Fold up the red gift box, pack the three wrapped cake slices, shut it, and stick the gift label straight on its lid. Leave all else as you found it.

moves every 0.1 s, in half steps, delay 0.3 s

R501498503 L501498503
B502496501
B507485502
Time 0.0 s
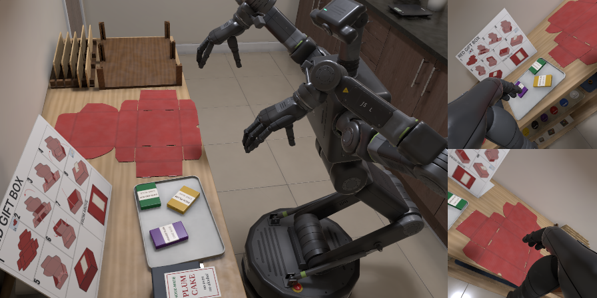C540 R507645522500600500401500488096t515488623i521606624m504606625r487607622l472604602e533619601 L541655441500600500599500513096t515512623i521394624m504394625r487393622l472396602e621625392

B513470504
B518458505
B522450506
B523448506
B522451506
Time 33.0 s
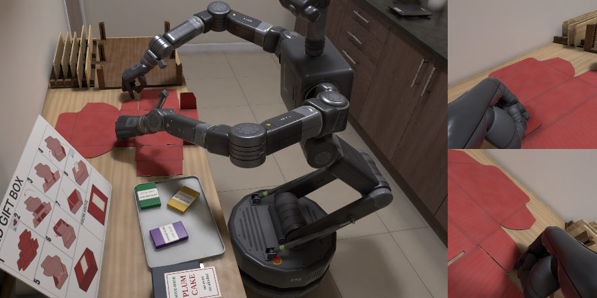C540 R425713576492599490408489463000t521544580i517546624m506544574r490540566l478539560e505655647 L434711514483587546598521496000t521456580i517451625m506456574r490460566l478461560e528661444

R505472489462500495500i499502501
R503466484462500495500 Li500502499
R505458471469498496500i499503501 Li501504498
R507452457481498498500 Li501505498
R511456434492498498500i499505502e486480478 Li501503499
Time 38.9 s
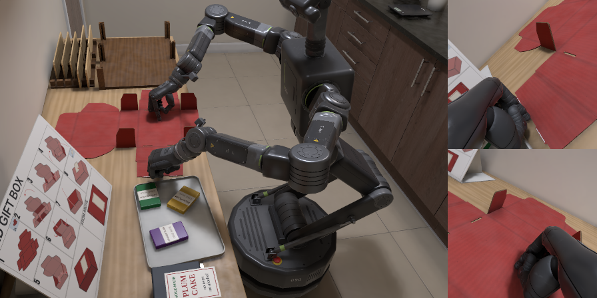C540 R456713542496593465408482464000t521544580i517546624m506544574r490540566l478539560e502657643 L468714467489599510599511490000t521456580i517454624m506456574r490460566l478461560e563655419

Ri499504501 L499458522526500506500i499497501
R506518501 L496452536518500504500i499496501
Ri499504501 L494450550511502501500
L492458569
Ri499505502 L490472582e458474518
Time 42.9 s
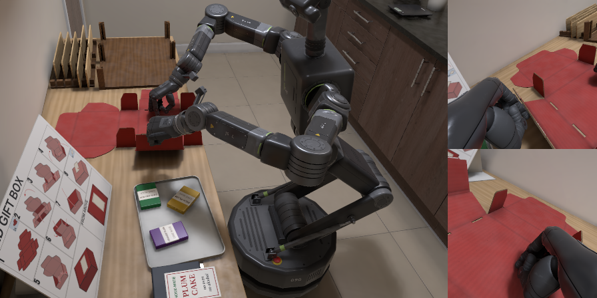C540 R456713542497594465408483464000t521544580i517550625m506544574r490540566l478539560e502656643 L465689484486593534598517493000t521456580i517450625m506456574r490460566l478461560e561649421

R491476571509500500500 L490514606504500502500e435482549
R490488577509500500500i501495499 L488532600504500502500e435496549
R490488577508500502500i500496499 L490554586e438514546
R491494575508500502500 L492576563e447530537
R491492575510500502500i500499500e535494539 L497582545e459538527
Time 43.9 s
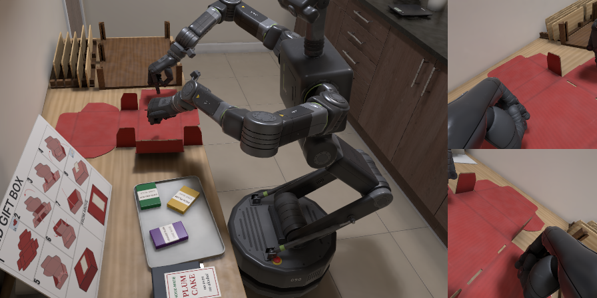C540 R451702574494598479408487462000t521544580i517548625m506544574r490540566l478539560e517648661 L459702522487594532598516493000t521456580i517452625m506456574r490460566l478461560e534648439

R492516565509500500500 L502532496
R495526553508500502500 L501530498
R496528540506500501500 L501520498
R496526531506500501500 L503518499
R496516518
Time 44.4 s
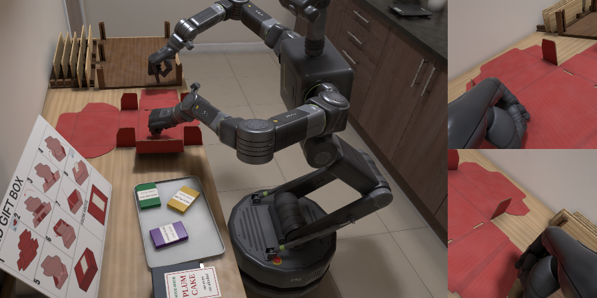C540 R448704594494599487409489461000t521544580i517548624m506544574r490540566l478539560e526651670 L459713523486594532598517493000t521456580i517452624m506456574r490460566l478461560e532655440

R499508506
L505518498
Li499497501
Li499496501
R501496498
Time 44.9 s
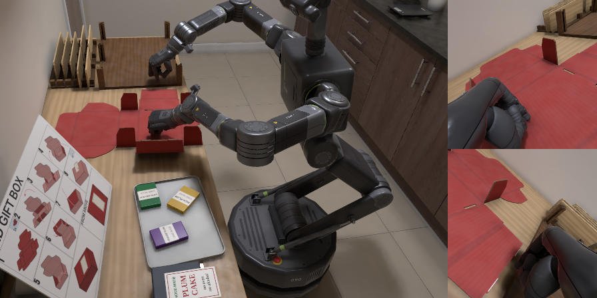C540 R447709600493599490409490461000t521544580i517548624m506544574r490540566l478539560e527653671 L459713523485593533598518493000t521456580i518454624m506456574r490460566l478461560e532656440

hold
R499496497
R500496496 Li499495502
R500496496
hold
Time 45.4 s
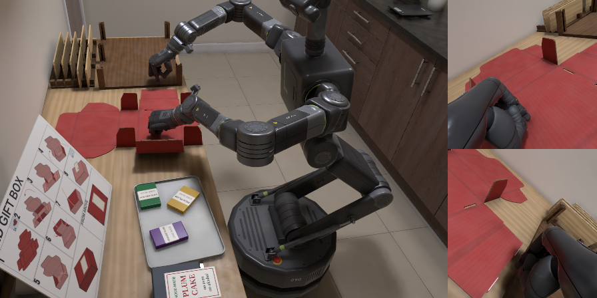C540 R448709600493599490409490461000t521544580i517548624m506544574r490540566l478539560e527653671 L459713523485593533598518493000t521456580i518454624m506456574r490460566l478461560e532656440

Li499495502
Li499496501
R501500498 Li499495502
R505510498
R508524497499502502500 Li499494502
R508528497
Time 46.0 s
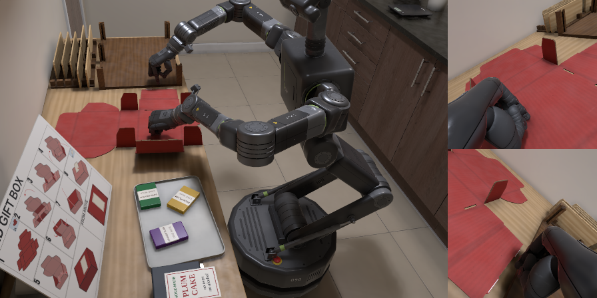C540 R447709599493599490409490461000t521544580i517548624m506544574r490540566l478539560e526653671 L459713523485593533598518493000t521456580i517453624m506456574r490460566l478461560e532656440

R504520495 Li499496501
R502510492e494496495 Li499495502
R502504487
R502502486 Li499497501
R502502486 Li499494502
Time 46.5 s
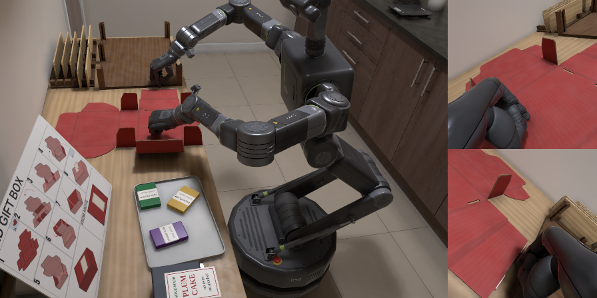C540 R449713599492599490408489462000t521544580i517548624m506544574r490540566l478539560e527654671 L459713523485593533598518493000t521456580i517453624m506456574r490460566l478461560e532656440

R502498490488500497500
R503492495476498495500
R503484495467498495500i500502501
R502476492464498496500i500502501 Li499493502
R502468486468500498500 Li499492502
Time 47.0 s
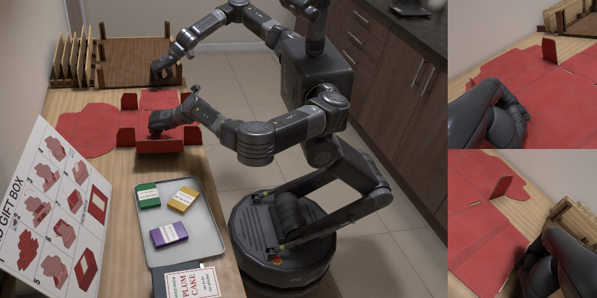C540 R449714598493599488408489463000t521544580i517547624m506544574r490540566l478539560e526654670 L459713523485593533598518493000t521456580i517453624m506456574r490460566l478461560e532656440

R503462479472500498500 Li499493502
R505454465481498498500i499504501 Li499492502
R508452451488498497500 Li498490503
R510458432i499505501e477474483
R511472421 Li499494502
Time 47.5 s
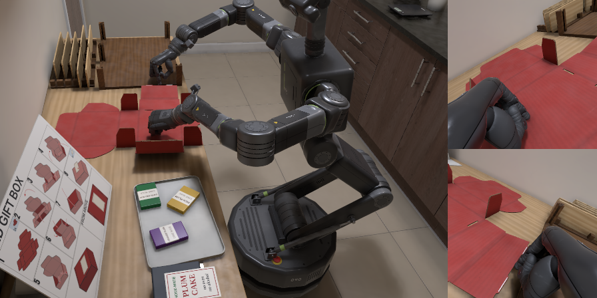C540 R449708597496592462408482466000t521544580i518546624m506544574r490540566l478539560e531657674 L459713523485593532598518493000t521456580i517452624m506456574r490460566l478461560e532656440

R511486417i499505502 Li499493502
R509504425 Li499494502
R506522465497500501500i499505502 Li499493502
R498536508496500500500 Li499493502
R495548533494500499500i500503501 Li499494501
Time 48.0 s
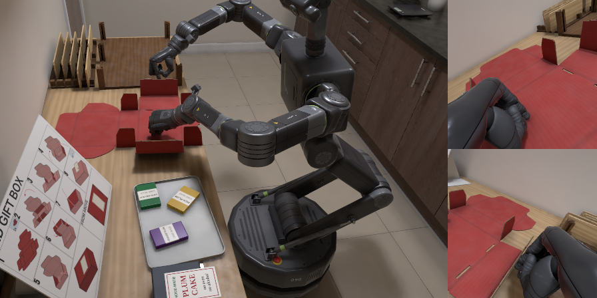C540 R451699581497590457408482467000t521544580i517547624m506544574r490540566l478539560e525652669 L459713523485593533598518493000t521456580i517451625m506456574r490460566l478461560e532656440

R494554531494500499500
R499550517e507512508
R499536506496500500500i500501500e498510499 Li499492502
R500518496 Li499492502
R502518492 Li499493502
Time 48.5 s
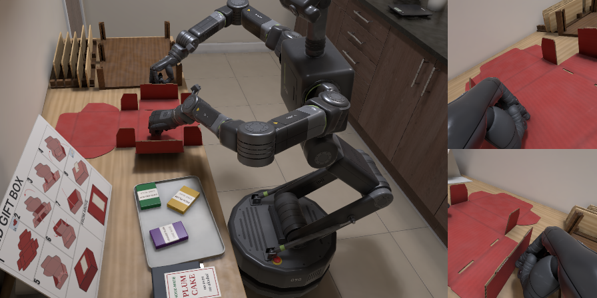C540 R451708581498589454408481467000t521544580i517550625m506544574r490540566l478539560e525656670 L459713523485593533598518493000t521456580i517453624m506456574r490460566l478461560e532656440

R502510487i499500500
R501500485
R500488482i500499500 Li499492502
R500476482i500499500
R501466478i500499500
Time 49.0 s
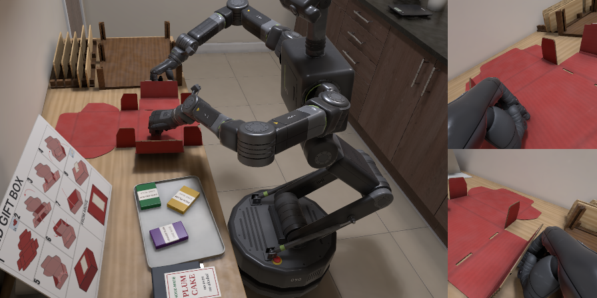C540 R452711582499589455407482467000t521544580i517551625m506544574r490540566l478539560e524656670 L459713523485593532598518493000t521456580i517453624m506456574r490460566l478461560e532656440

R504462473
R506460469 Li498490503
R507462466
R507468466
R506476468i500501500
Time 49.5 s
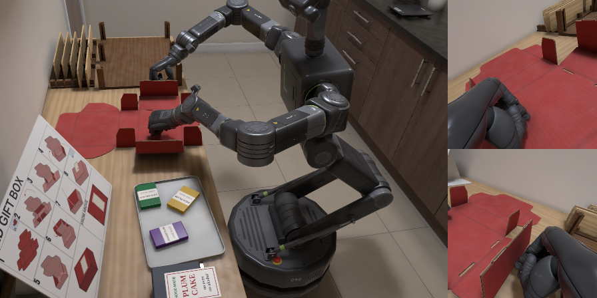C540 R451706579497588453407480468000t521544580i517547624m506544574r490540566l478539560e524655669 L459713523485593532598518493000t521456580i517453624m506456574r490460566l478461560e532656440

R504488478
R503496488e494490493
R500494509505500498500i499503501
R498486528511500501500i499504501
R495468544519500502500
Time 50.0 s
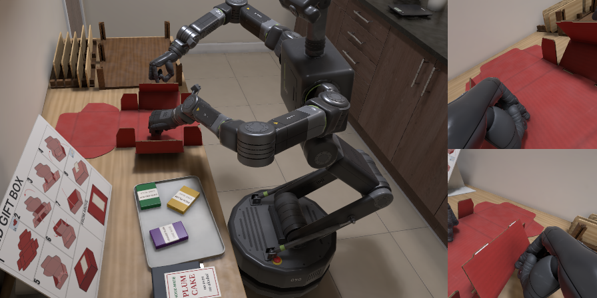C540 R452698573497588452407480468000t521544580i517548624m506544574r490540566l478539560e522653667 L459713523485593533598518493000t521456580i517452625m506456574r490460566l478461560e532656440

R493452548525498503500 L502514501
R490434531530490507500i500497499 L502480501492506498500e499468506
R489426508531482510500 L502436501483512499500
R492434494529476509500i500498500 L505394498477518502500i499500500
R496450489524474509500i500498500 L516386494475520501500i501506498
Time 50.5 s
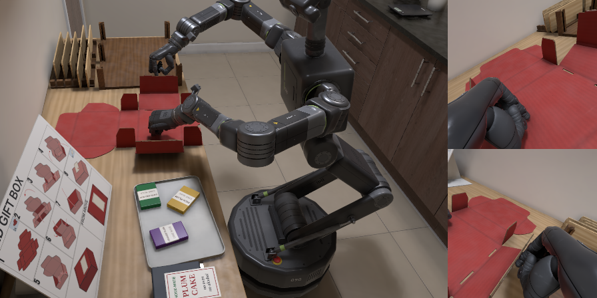C540 R451691583496594466408483464000t521544580i517552625m506544574r490540566l478539560e525648668 L459713523486594532598517492000t521456580i517451625m506456574r490460566l478461560e532654440

R502474492514482507500i500499500 L516422494484516501500i501507498
R503488495505492503500 L508466497i501505499
L503496499498502499500i501503499
R499500497 Li500502500
hold
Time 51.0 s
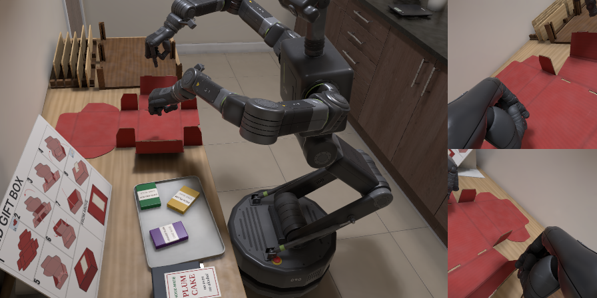C540 R449680582493598483417485446000t521544580i517548625m506544574r490540566l478539560e522642664 L461693522488598518596516477000t521456580i517450625m506456574r490460566l478461560e535639442

hold
hold
R504500502 L503500495e503496499
R504502502 L503502495
hold
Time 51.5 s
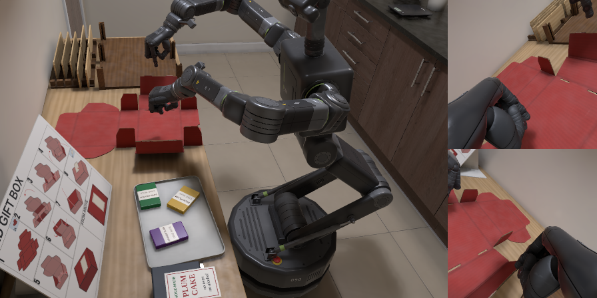C540 R449680582493598483418485445000t521544580i517548625m506544574r490540566l478539560e522642664 L461693522489598518596515476000t521456580i517453624m506456574r490460566l478461560e535638442

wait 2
Lt500500505i499494502m500500502
Lt499504523i499477505m500497518r500501509l501501503
Lt496525541i500463504m498478541r499495532l501503520
Lt495549538i502455499m498456545r497464553l498482544
Lt496551521i504462496m498446533r496437545l492447544
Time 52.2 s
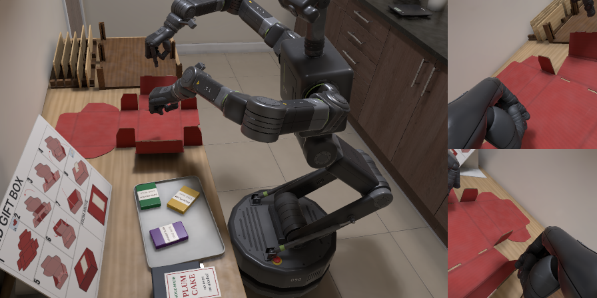C540 R449680582493598483417485446000t521544580i517548625m506544574r490540566l478539560e522643665 L461693521489598518596515476000t521456581i517451625m506456575r490460566l478461560e535638442

Lt498533504i504477495m500460512r498438523l492435523
Lt499514498i503487497m500476502r501468503l497453501
Lt499506498m500489499r501488498l501481494
Lt500504499r501495499l501493496
Ll500495497
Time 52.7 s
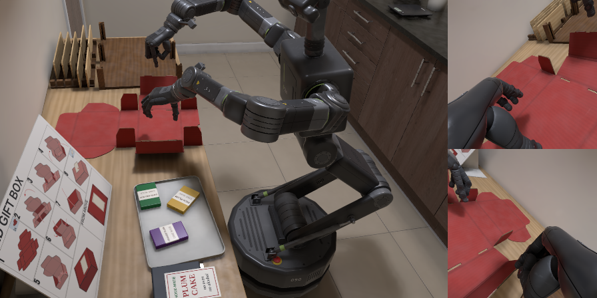C540 R449680582493598483417485446000t521544580i517548625m506544574r490540566l478539560e522643664 L461693521489598518596515476089t516506624i519400626m504405626r486407623l472418610e535638442

hold
Rt500500505i499506501m500499502 Ll501500500
Rt499495523i499523504m499502518r500499509l501499503 Ll500501501
Rt496475541i500539503m498516538r499507534l501497520 Ll500501501
Rt495452538i503551499m498548547r498532553l498518544 Ll500499500
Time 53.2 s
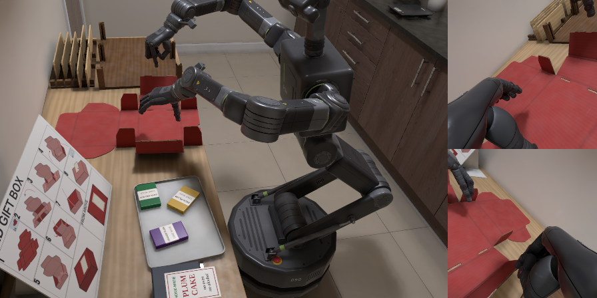C540 R449680582493598483417485446000t521544580i517548625m506544574r490540566l478539560e522643664 L461693521489598518596515476096t515512623i521394624m504394625r488393621l472396602e535638442

Rt495449521i504538497m499559533r498560545l492553544 Ll500499499
Rt498466504i504522496r499556523l492565523
Rt499485499i502511497m500523501l497547501
Rt500494499m500508499r500515498l501519494
Rr500508499l501507496
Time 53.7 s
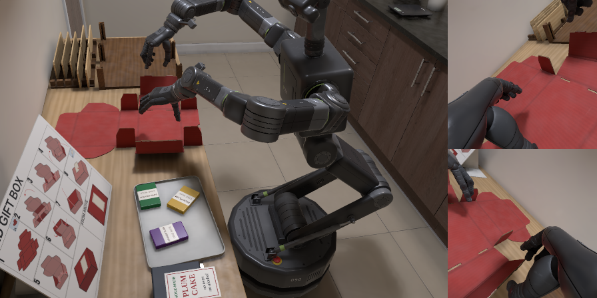C540 R449680582493598483417485446069t516504625i519594627m504583625r489567619l476553604e522643664 L461693521489598518596515476096t515512623i521394624m504394625r488393621l472397603e535638442

Rl500505497
hold
hold
hold
R494498484504486502500t500502501i500497501m500497500r500498500l500498501e485494484 L513492486492510507500t500493501i500507501m500504500r500503500l499504502
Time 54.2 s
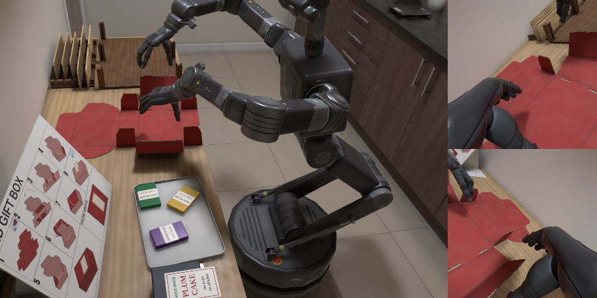C540 R449680582493598483417485446096t515488623i521605625m504606625r488606622l472603603e522643664 L461693521489598518596515476096t515512623i521394624m504394625r488393621l473399604e535638442

R484500468507470503500t500508501i500492501m500491500r500492500l500494503e472494471 L523486475485522513500t500487501i500512501m500509500r500509500l500508504
R479502459508462506500t500511501i500488500m500487500r500489500l500492505 L527482466481528517500t500484501i500515501m500513500r500513500l500512505
R481502460508462506500t500514501i500491500m500487500r500489499 L527482466481528517500t500487500i500512500m500513500r500512500l500512503
R480502462508462506500m500488500r500489500l501492504 L529482467479530517500t500487500i500512500m500513500r500513500l500511501
R480502464508462506500i501494499m500488500r500489500l501491503 L531482468480530515500t500486500i500512500m500512500r500513500l500511500
